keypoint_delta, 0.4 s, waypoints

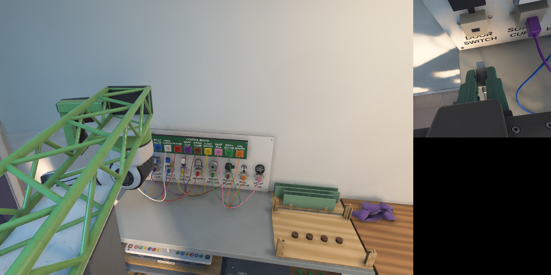R -419 804 1267, 11 71 69, 99 0 -16, 15. Base. Camera 930, 0 42 91, 100 0 0

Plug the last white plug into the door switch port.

R505508547516499500486499505 B500500500
